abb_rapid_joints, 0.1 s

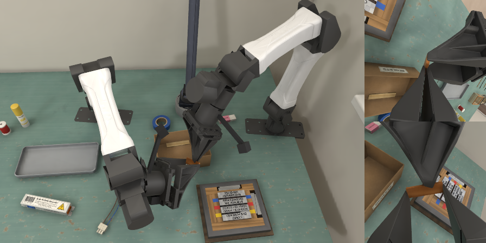R joints 28 34 83 66 31 51, 321 21 139, -42 75 -51, 57 65 50, 49. L joints 55 -11 117 40 93 -96, 310 38 152, 36 -42 -84, 40 -74 54, 3. Camera 735 34 795, -65 -5 -76, -9 100 1
T_ROB_R: MoveAbsJ [27.6,34.0,82.5,66.4,30.6,51.4], vmax, fine, tool0;
T_ROB_R: g_MoveTo 49.5;
T_ROB_L: MoveAbsJ [54.9,-10.9,117.4,40.2,93.1,-95.8], vmax, fine, tool0;
T_ROB_L: g_MoveTo 2.9;

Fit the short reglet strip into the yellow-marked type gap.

T_ROB_R: g_MoveTo 63.0;
T_ROB_L: g_MoveTo 0.0;
